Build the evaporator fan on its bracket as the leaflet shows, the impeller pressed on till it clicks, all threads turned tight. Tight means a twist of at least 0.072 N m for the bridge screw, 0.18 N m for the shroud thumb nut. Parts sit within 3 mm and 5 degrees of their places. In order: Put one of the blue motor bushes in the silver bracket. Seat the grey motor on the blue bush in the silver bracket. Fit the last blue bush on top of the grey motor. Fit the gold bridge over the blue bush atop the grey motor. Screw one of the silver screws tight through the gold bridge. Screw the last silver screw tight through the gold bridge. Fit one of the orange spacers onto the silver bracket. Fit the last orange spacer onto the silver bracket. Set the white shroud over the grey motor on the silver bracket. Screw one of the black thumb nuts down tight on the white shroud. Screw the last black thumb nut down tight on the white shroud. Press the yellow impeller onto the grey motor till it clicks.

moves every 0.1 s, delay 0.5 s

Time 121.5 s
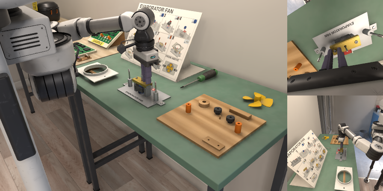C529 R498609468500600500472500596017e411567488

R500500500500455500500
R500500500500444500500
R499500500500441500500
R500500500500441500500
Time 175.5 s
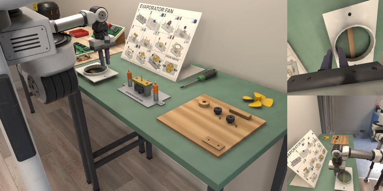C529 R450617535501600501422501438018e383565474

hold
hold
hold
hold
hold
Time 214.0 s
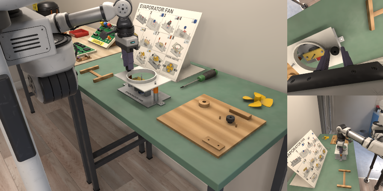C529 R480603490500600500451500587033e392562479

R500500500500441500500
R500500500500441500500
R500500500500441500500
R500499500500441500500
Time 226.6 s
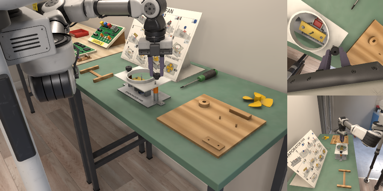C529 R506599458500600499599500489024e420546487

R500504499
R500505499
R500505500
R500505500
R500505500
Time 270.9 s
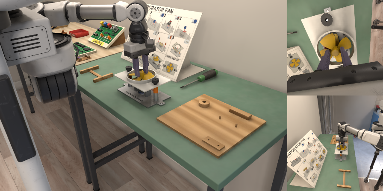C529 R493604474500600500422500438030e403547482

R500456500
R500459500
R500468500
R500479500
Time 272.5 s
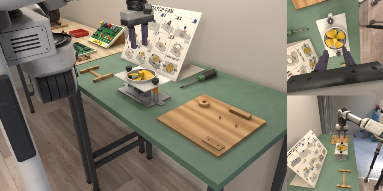C529 R493576474500600500422500438040e404536478

hold
hold
hold
hold
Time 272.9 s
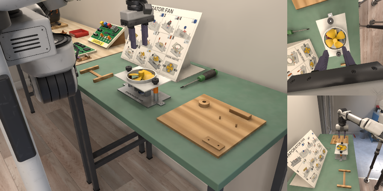C529 R493576474500600500422500438040e404536478

done
